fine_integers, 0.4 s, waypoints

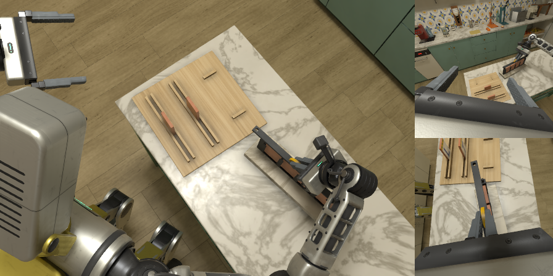R 489 -365 175, 12 54 -83, 98 -22 0, 7. L 346 124 504, 72 -57 -40, -69 -66 -29, 110. Base. Camera 168 -296 1117, 26 17 -95, 54 -84 -1
48907,-36516,17467,-21087,-16925,-6354,747,34566,12413,50408,21776,-11831,16003,11000,0,0,0

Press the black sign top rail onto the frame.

47396,-38937,16294,-20973,-17040,-6317,29,34552,12446,50406,21781,-11828,16008,11000,0,0,2
